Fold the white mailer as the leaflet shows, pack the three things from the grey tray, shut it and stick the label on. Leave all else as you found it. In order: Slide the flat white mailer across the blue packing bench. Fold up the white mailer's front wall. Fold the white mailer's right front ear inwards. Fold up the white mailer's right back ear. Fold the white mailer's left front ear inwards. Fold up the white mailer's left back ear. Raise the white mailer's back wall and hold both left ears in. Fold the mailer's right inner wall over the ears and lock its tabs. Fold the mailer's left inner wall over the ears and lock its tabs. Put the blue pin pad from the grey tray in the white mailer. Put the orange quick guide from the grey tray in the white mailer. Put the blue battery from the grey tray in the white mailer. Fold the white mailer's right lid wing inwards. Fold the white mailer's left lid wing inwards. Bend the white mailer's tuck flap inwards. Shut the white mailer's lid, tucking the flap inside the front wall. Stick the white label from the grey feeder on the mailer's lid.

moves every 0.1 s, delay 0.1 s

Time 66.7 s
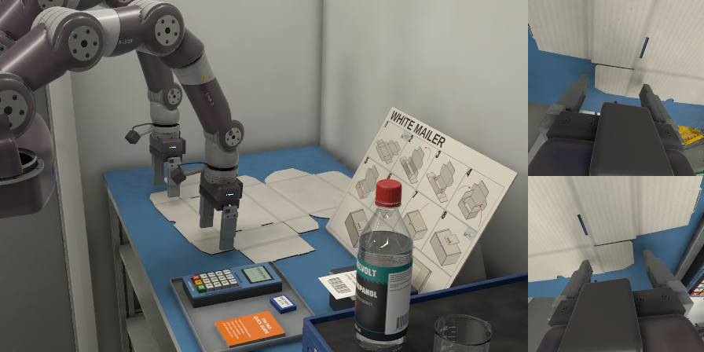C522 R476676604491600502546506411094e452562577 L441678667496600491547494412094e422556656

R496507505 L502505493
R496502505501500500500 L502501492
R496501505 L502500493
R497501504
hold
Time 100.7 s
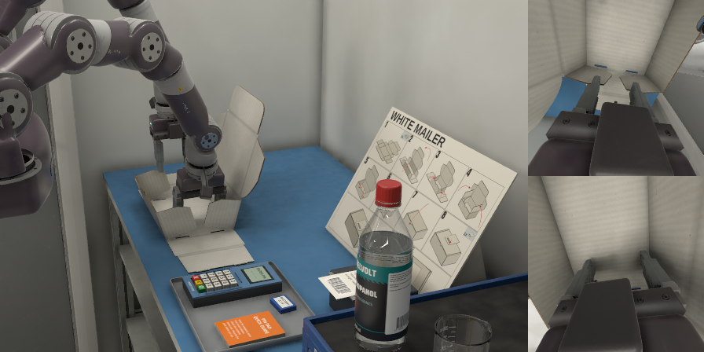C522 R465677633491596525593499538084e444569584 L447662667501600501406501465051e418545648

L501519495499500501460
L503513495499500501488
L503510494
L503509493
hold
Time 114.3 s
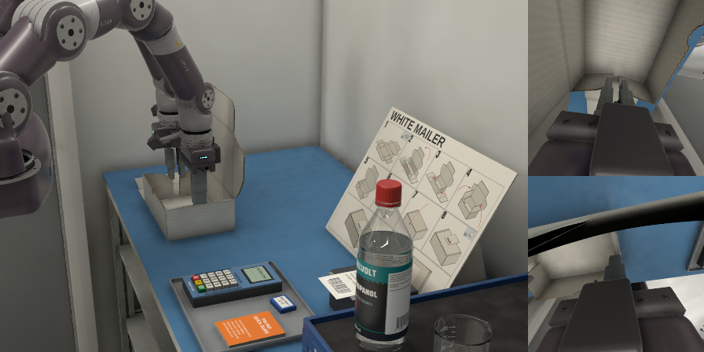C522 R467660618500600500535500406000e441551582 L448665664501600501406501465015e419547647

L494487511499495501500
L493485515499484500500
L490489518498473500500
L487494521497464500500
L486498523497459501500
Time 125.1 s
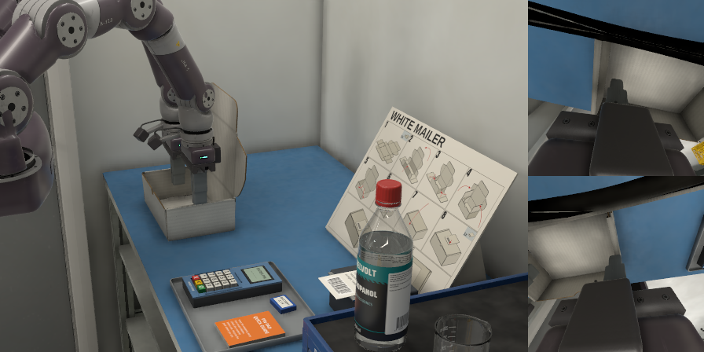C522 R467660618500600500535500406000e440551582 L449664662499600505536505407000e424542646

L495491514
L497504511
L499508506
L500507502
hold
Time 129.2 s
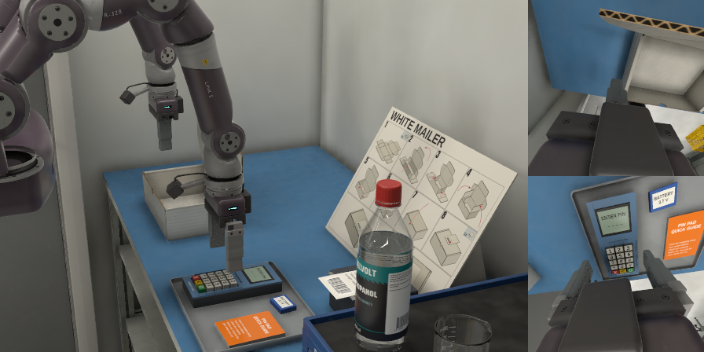C522 R484662557500600499534499406094e459541548 L441652675500600501536501407000e414534652

R499500500
R500504499
R503512498
R505520497501501500500
R505526497
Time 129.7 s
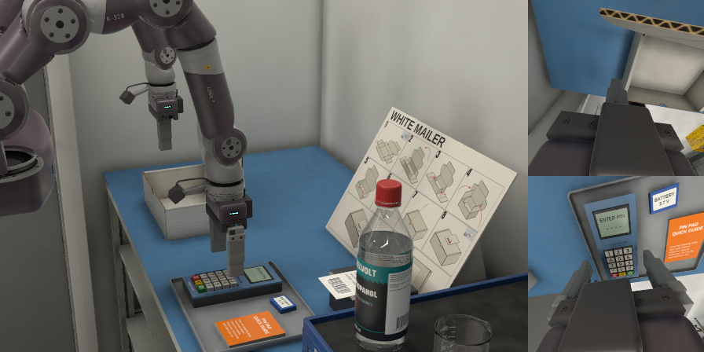C522 R485667557500600500534500406094e461545548 L441652675500600501536501407000e414534652

R503525497
R501518499
R500509500
R499503500
hold
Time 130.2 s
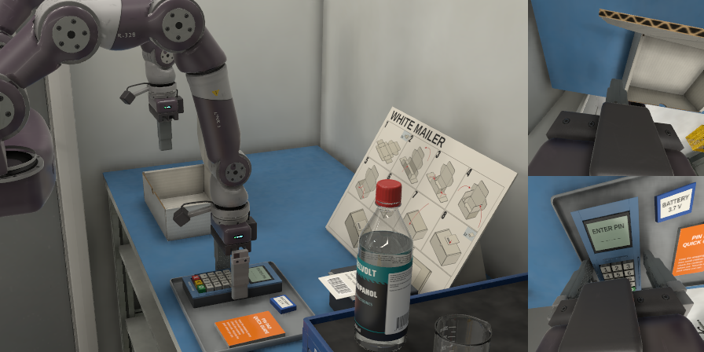C522 R486675556500600500534500406094e464553548 L441652675500600501536501407000e414534652

R499499499
hold
R499499499500500500472
hold
hold
hold
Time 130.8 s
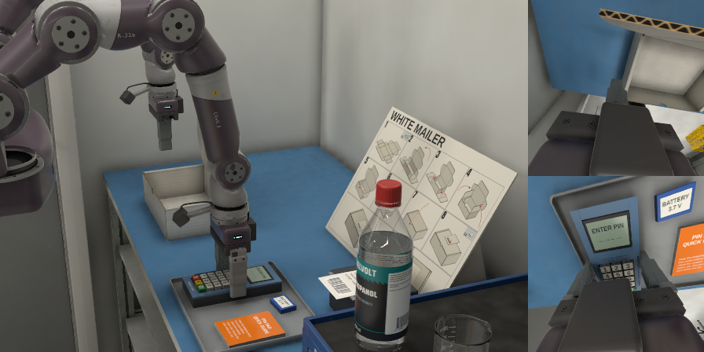C522 R486675556500600500534500406079e464553548 L441652675500600501536501407000e414534652

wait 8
R499492501500499500500
R498485504500496500500
R495473512500486500500
R492464521500475500500
R488465532500461500500
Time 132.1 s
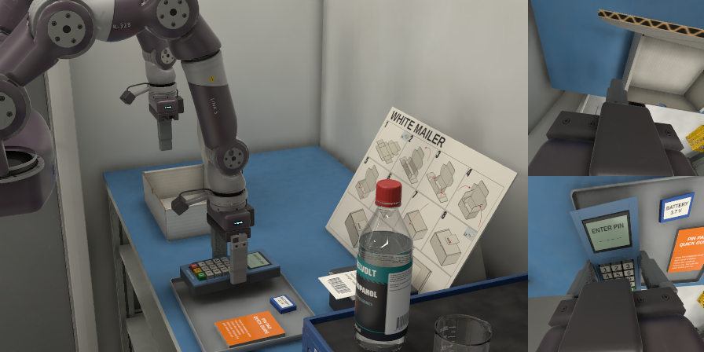C522 R485666561500600500551500414079e459544551 L441652675500600501536501407000e414534652

R485472541501450501500
R483478546501444501500
R483480548501443500500
R482482550501447500500
R481484552500454500500
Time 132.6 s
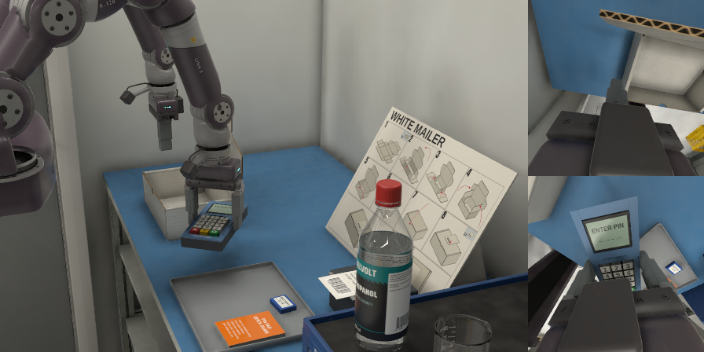C522 R476654585500600500600500492079e448537564 L441652675500600501536501407000e414534652

R480490556500468500500
R479495559501481500500
R479498562501489501500
R478499563501492500500
R478500562501493500500
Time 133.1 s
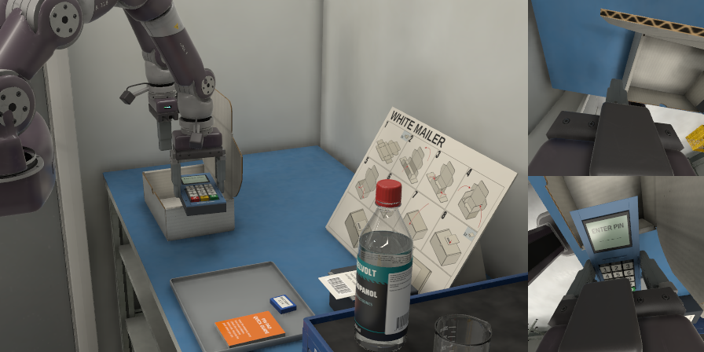C522 R466651616500600499596500528079e438542580 L441652675500600501536501407000e414534652

R479502560501494500500
R482511553501496500500
R485520543
R490531528
R494538514
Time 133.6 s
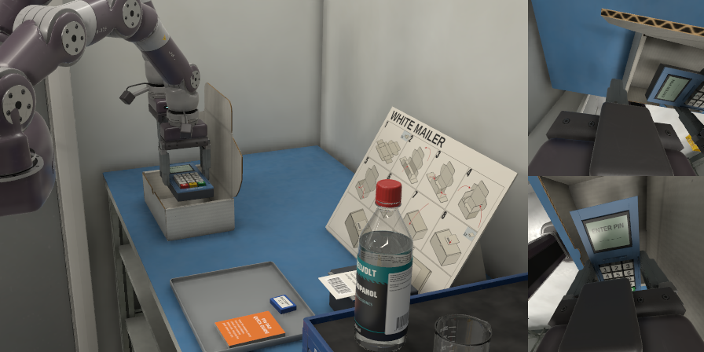C522 R457659641500600499594501534079e432560593 L441652675500600501536501407000e414534652

R497539504
R499533500
R500522499
R500512499
hold
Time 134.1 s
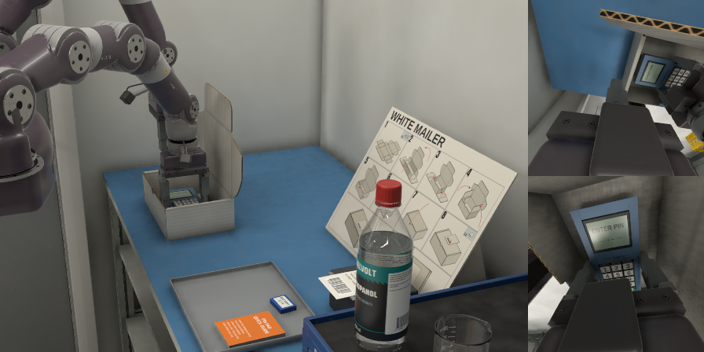C522 R457674643500600500594500534079e432573595 L441652675500600501536501407000e414534652

hold
hold
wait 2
R499499499500499500514
R499496499
R500487497
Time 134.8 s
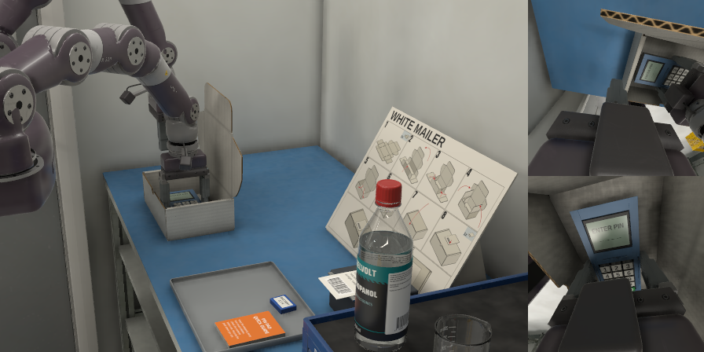C522 R457675643500600500594500535093e432573595 L441652675500600501536501407000e414534652

R501475495
R503462488500502500500
R505455480500505500500
R509462466500513500500
R512474454500523500500
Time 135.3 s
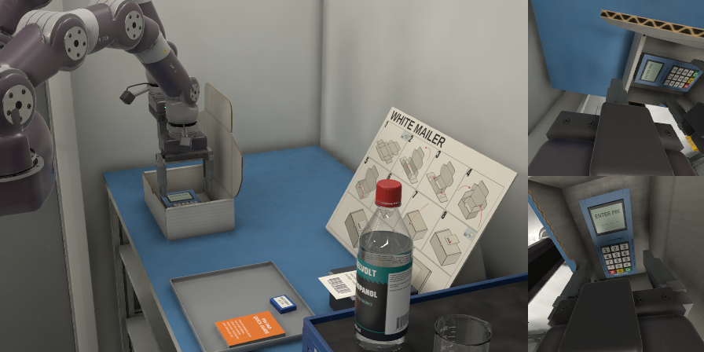C522 R458658637500600501595499530093e433554589 L441652675500600501536501407000e414534652

R514486444499532501500
R515493439499537501500
R516498437499537500500
R516500437499535500500
R517503438499529500500
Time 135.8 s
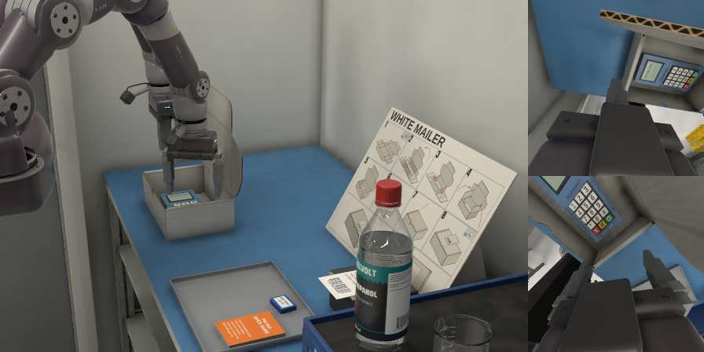C522 R467654608500600501596500472093e441540574 L441652675500600501536501407000e414534652

R519507439499524500500
R520510439499520500500
R521511439499518500500
R520512439499517500500
R520512440499517500500
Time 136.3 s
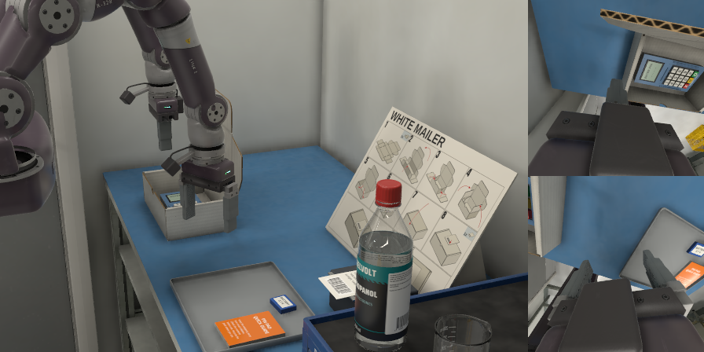C522 R477658577500600501578501437093e452539558 L441652675500600501536501407000e414534652

R520512440499517500500
R521512440499517500500
R521512440499517500500
R520512440499517500500
R520512441499517499500
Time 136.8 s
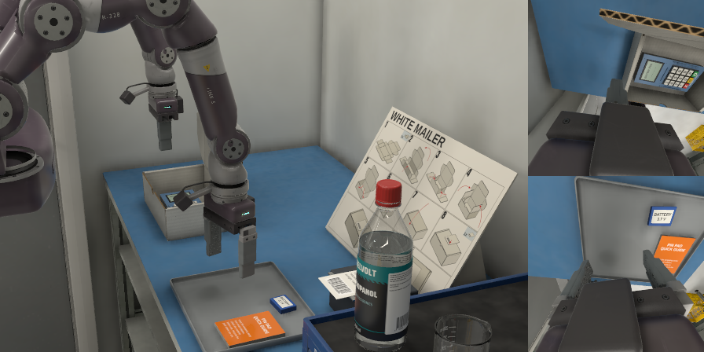C522 R489665543499600501553501415093e463544537 L441652675500600501536501407000e414534652

R520512444499516499500
R515509454499513500500
R510506467499509500500
R505503483499505499500
hold
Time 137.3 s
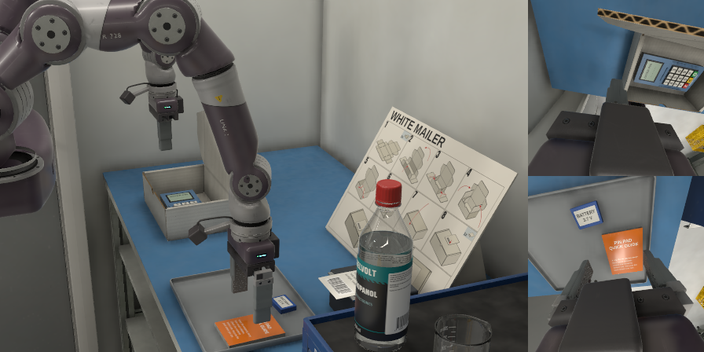C522 R497669523500600501535501406093e467549523 L441652675500600501536501407000e414534652

hold
R499499500500500500500
hold
hold
R502503499500500500490
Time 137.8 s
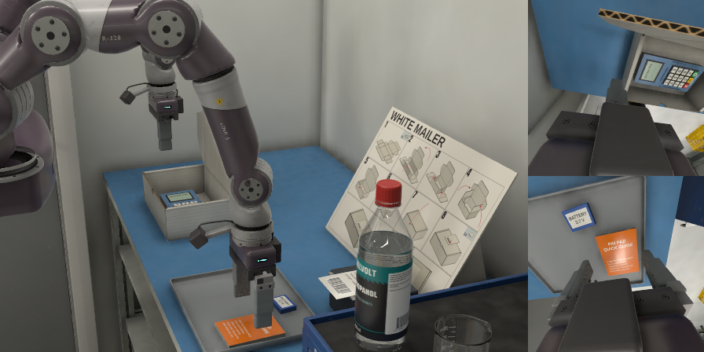C522 R497669523500600500535501406093e467549523 L441652675500600501536501407000e414534652

R504507500
R505511500
R504512500
R502510499
R501506499499500499500
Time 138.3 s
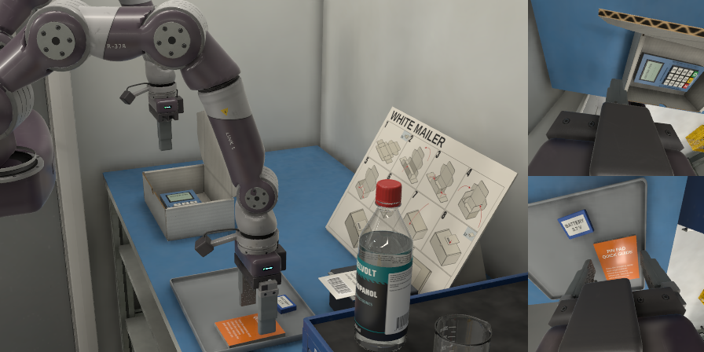C522 R499674523500600500535501406083e469555523 L441652675500600501536501407000e414534652

R499503500
hold
hold
hold
R499500500
R499501500
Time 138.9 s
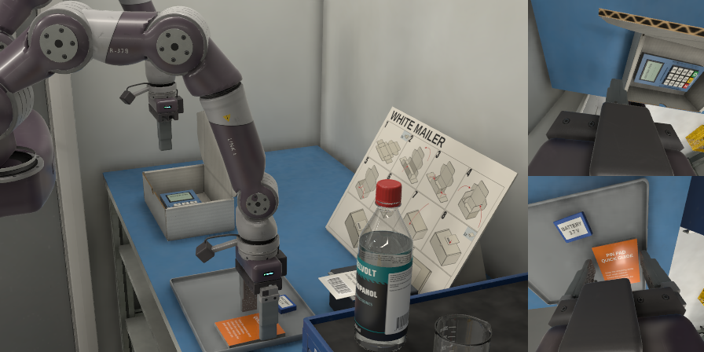C522 R499676523500600500535499406083e469556524 L441652675500600501536501407000e414534652

R499504501
R499506501
R499508501
R500506500
hold
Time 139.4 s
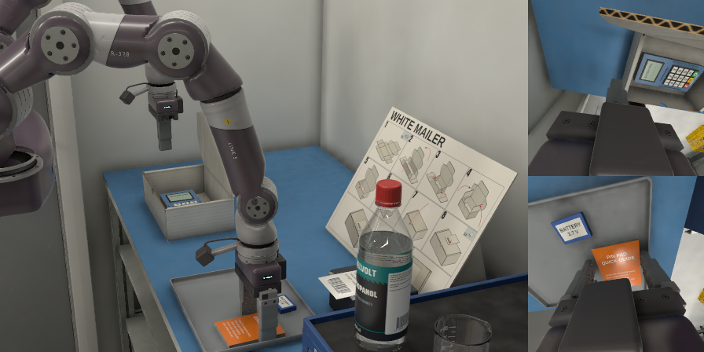C522 R499678523500600500535500406083e470558524 L441652675500600501536501407000e414534652

hold
R499501499500500500484
hold
hold
hold
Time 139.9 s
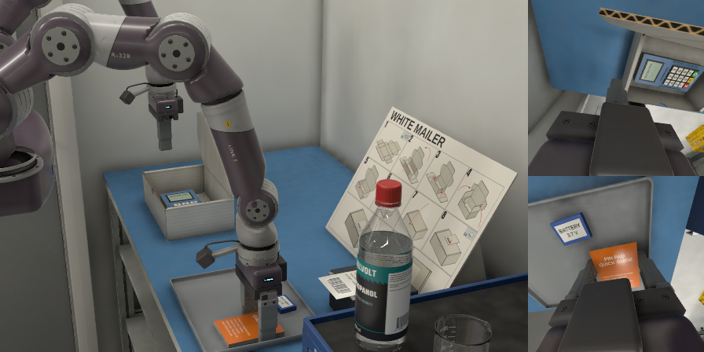C522 R499678523500600500535500406074e470558524 L441652675500600501536501407000e414534652

hold
hold
R498500500500500500504
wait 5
R498495501
R497488504
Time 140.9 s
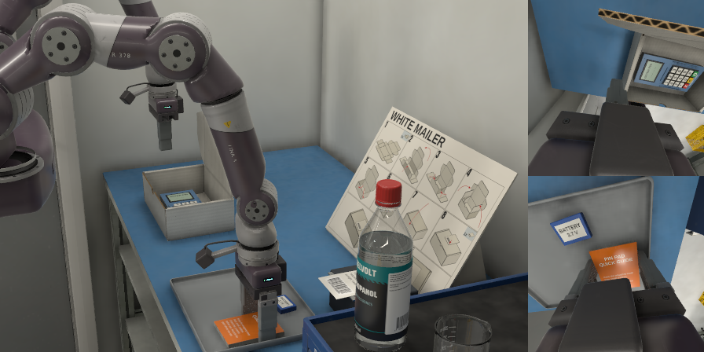C522 R499678523500600500535500406074e470557524 L441652675500600501536501407000e414534652

R494477515
R489470527
R483471541
R480476551
R477483557500500501500
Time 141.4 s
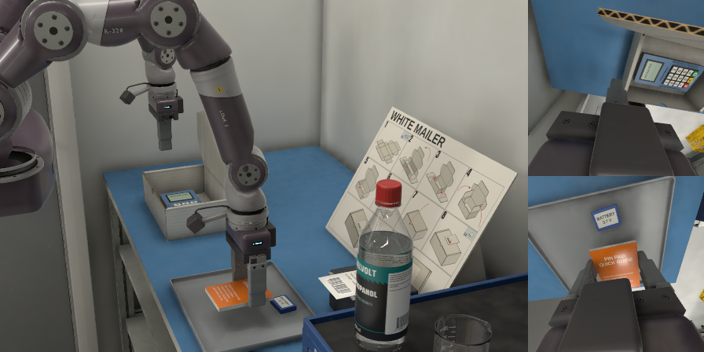C522 R493665540501600499535499406074e464545535 L441652675500600501536501407000e414534652

R476487560
R476489560
R476489560
R476489560501500500500
R476489560
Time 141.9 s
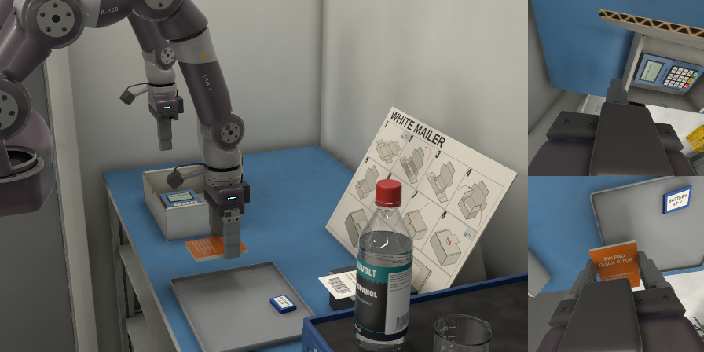C522 R481660571501600499535499406074e453540556 L441652675500600501536501407000e414534652

R477489560
R477489561
R478492561
R479494562
R481497562
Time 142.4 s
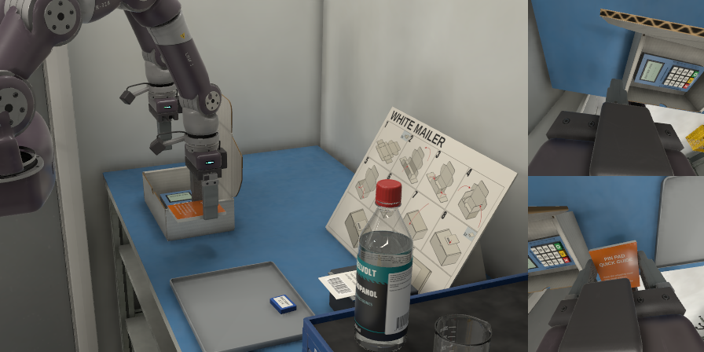C522 R469655603500600499535499406074e442542574 L441652675500600501536501407000e414534652

R482499563501500500500
R482500563
R482500563
R483503561
R484508556
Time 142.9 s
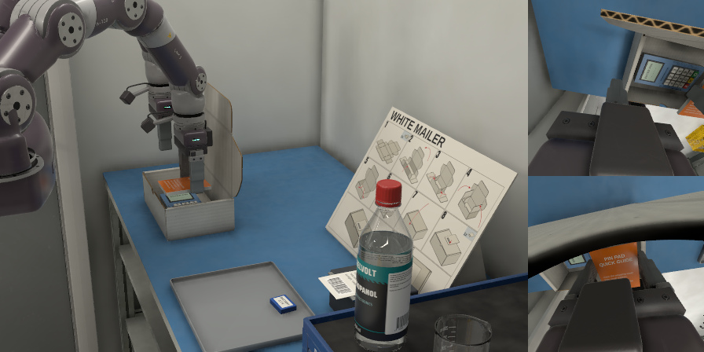C522 R460656636500600499535499406074e434555589 L441652675500600501536501407000e414534652

R487518545
R491526533
R495531518501500499500
R497529507
R499521501
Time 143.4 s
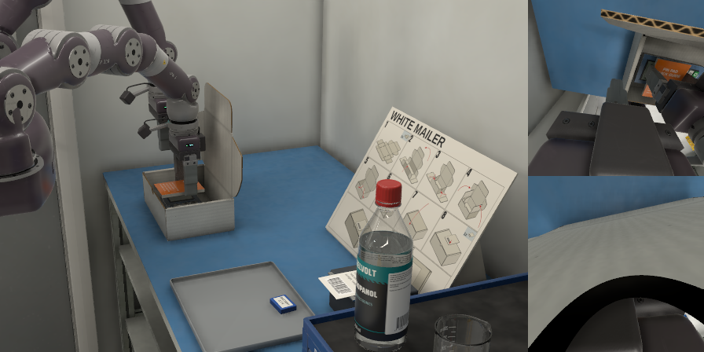C522 R456668651500600499535499406074e430577596 L441652675500600501536501407000e414534652

R500511499501500500500
R500504498
hold
hold
R499501499500500500515
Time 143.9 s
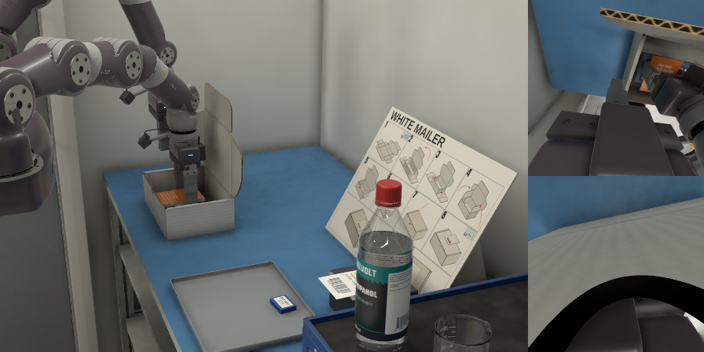C522 R456671651500600499535499406074e430580596 L441652675500600501536501407000e414534652

R499498498
R500487496
R502474493
R505463483
R510461470
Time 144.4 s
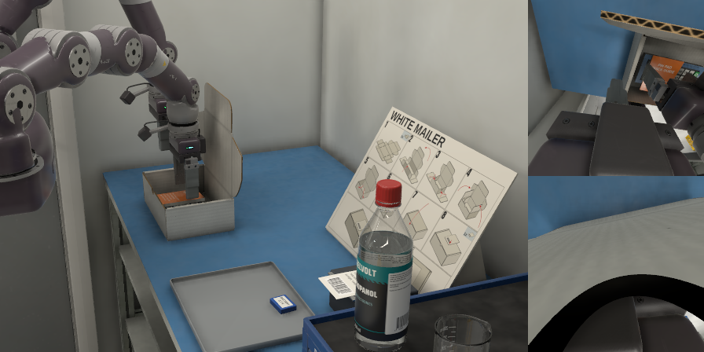C522 R457663648500600500535500406089e431569595 L441652675500600501536501407000e414534652

R518470457500499500500
R524483447
R528492441499498501500
R529496439
R530498439499499500500
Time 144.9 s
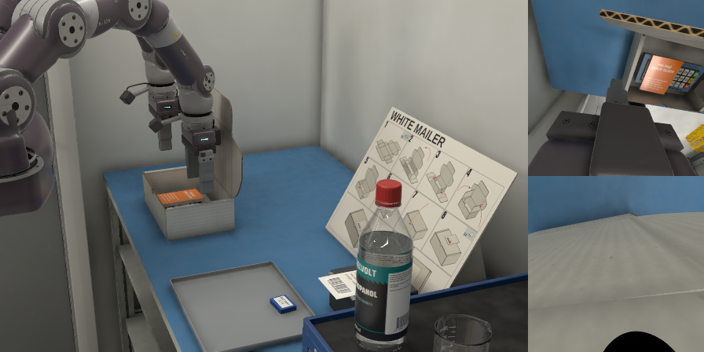C522 R470654622500600500537500407089e440549582 L441652675500600501536501407000e414534652

R529499439499499500500
R529502439499498500500
R529506440
R530510440500499500500
R530512440
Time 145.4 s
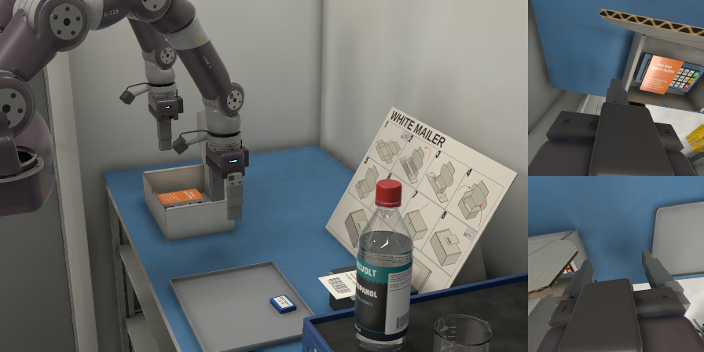C522 R485656591500600501539500408089e451544565 L441652675500600501536501407000e414534652

R530512440499499500500
R529512441499499500500
R529512441
R529512441
R529512441499499499500
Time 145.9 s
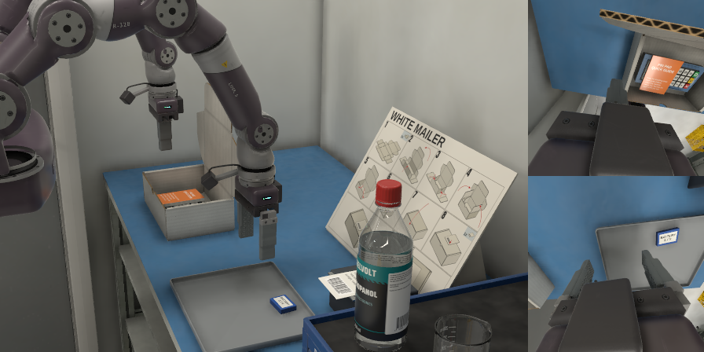C522 R501663561500600500540501409089e463549548 L441652675500600501536501407000e414534652

R528512444
R522509454500499500500
R516506468
R508503483
R502501494
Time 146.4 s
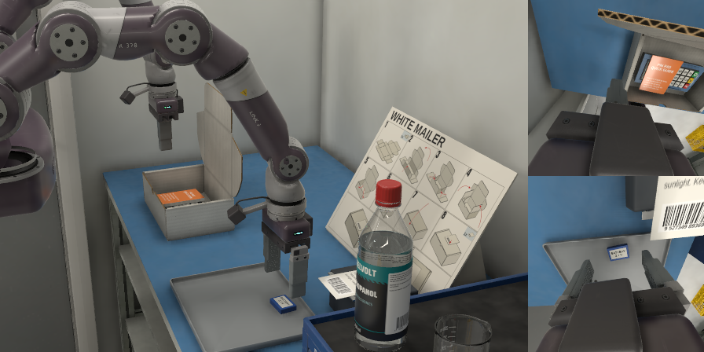C522 R511667541499600501542501409089e469555535 L441652675500600501536501407000e414534652

R500499499499500499500
hold
hold
R497506499500499500474
R496514499500498500500
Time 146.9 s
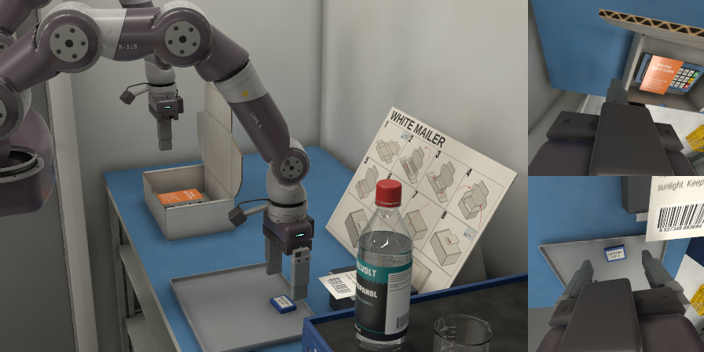C522 R511668541500600500542500409082e469556535 L441652675500600501536501407000e414534652

R495521499500498500500
R496523499
R497519500500499500500
R498511500
R499504500
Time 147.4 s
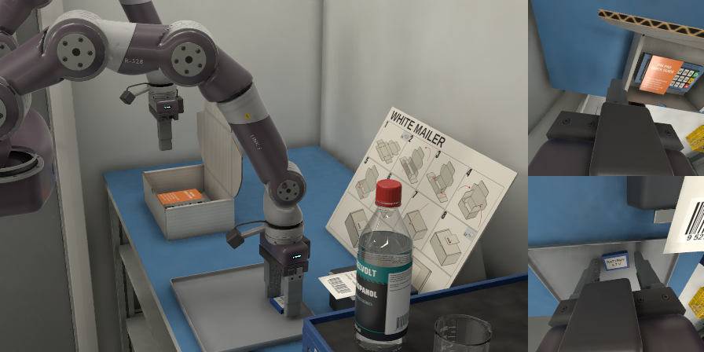C522 R510678541499600500544500410063e471563535 L441652675500600501536501407000e414534652

hold
hold
hold
R499501499500500500472
hold
hold
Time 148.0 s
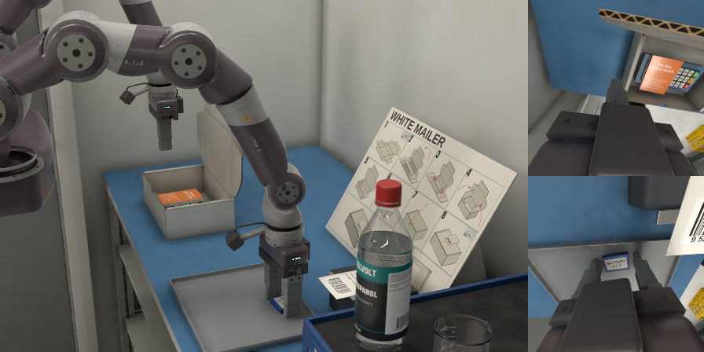C522 R510678541500600500545500410043e471564535 L441652675500600501536501407000e414534652

hold
hold
R499501499500500500490
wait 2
R498495500
R496489503
R491477513
R483470525
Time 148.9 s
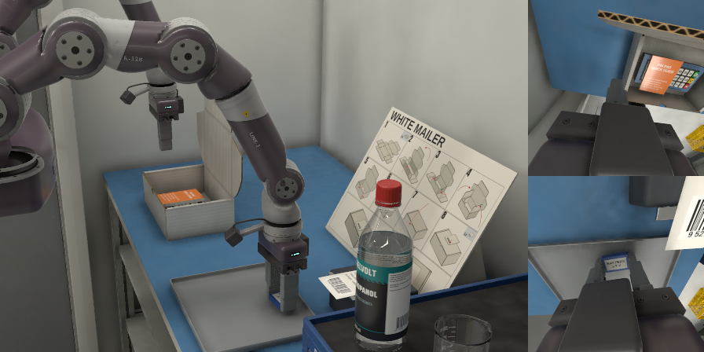C522 R508674543500600500545500410043e470559537 L441652675500600501536501407000e414534652

R475471537
R469477545
R466483550
R465487551
R465488552
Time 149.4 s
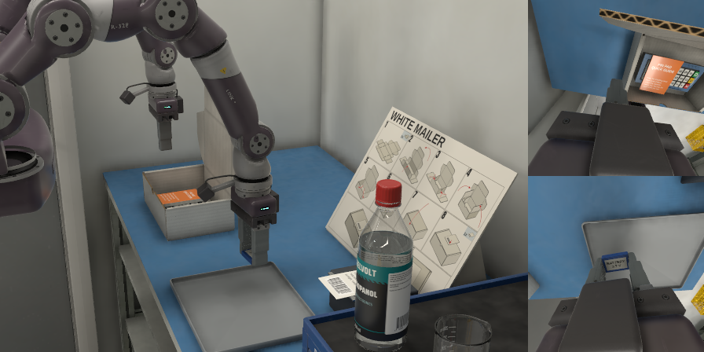C522 R493663566500600499544499410043e459547552 L441652675500600501536501407000e414534652

R465488552500500500500
R464489552
R464489552
R465489553
R466490553
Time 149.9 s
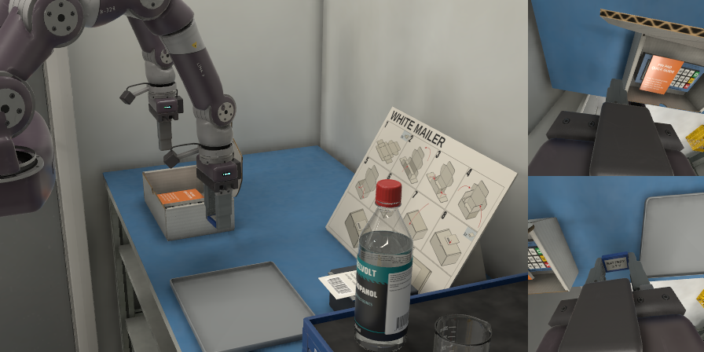C522 R474657596501600499544499410043e446542569 L441652675500600501536501407000e414534652

R469492554
R473494556
R477499557
R481506554501500500500
R486517543
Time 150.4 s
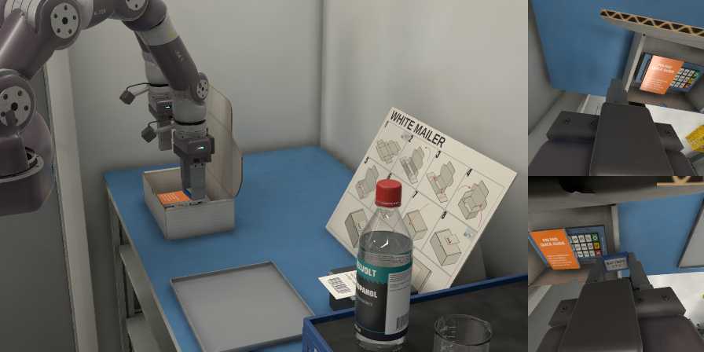C522 R462656622500600499544499410043e436549583 L441652675500600501536501407000e414534652

R490527530
R494531515
R497529505
R499520501
R500511499
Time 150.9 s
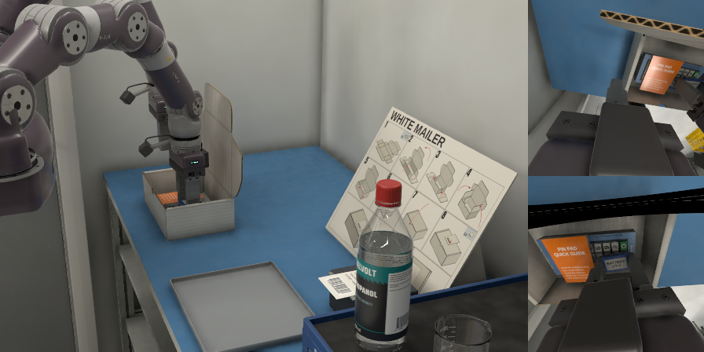C522 R460670631500600499545500410043e435563590 L441652675500600501536501407000e414534652

R499504499
R499501499
hold
hold
R500500499500500500511 L500490499500508497540
R500498498 L500478498500517494540
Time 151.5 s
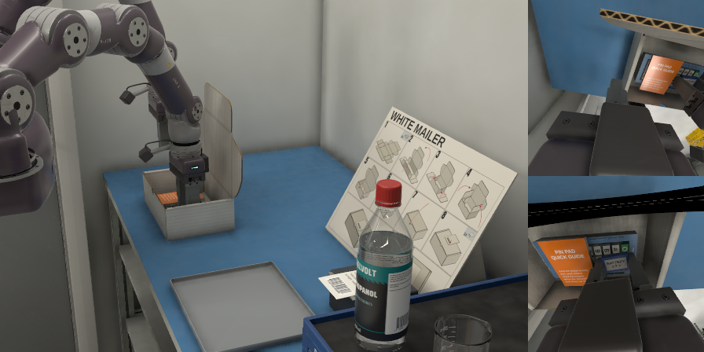C522 R460671631500600500545500410043e435564590 L441652675500600501535501406000e413533652

R500487497 L501462497501527490540
R500473495 L501451496501536487523
R503462488501501500500 L502445494502542486500
R508460479503502500500 L506445492503544486500
R515468466506504501500 L515448486506544487500
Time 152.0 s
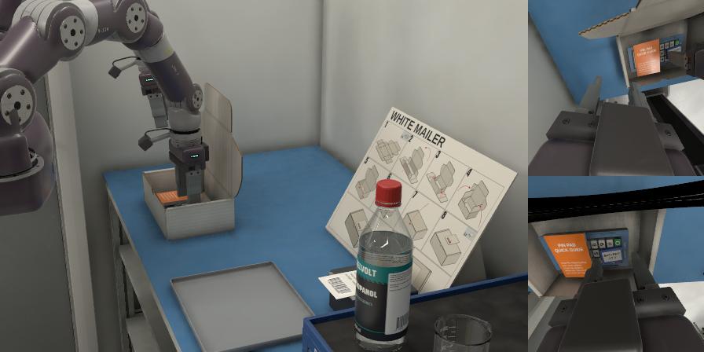C522 R461660628500600501544501410054e435550585 L442630674520598497477502403050e398517645

R521479455508506501500 L525452481509544487500
R527485451510507501500 L533457476511543488500
R531486451510506501500 L537463475512541489500
R535485454509504501500 L540476479510535491500
R538484460508502501500 L541491485508527492500
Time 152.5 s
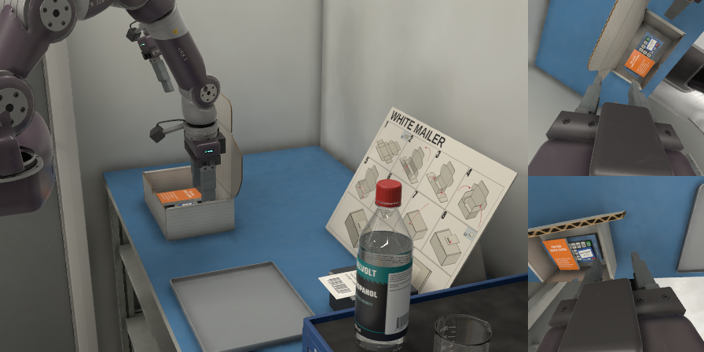C522 R474650605500598518535517408054e444537565 L457608664536593492420527447050e394511635

R542484474507501500500 L532510492505516495500
R544484488504500499500 L519522497503507497500
R538486499 L507523500
R527489504500500498500 L501517500
R513494504 L498509500
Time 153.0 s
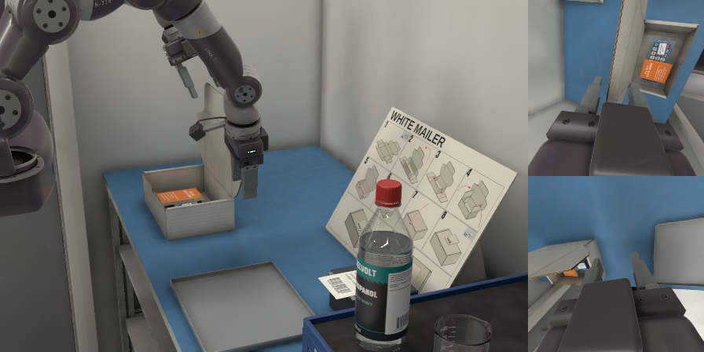C522 R495642597500596526534525409054e452538556 L469615661539591490412534466050e402517638

R504497501
hold
hold
R499500500500501500496 L497500498499500503460
L494500497497500507460
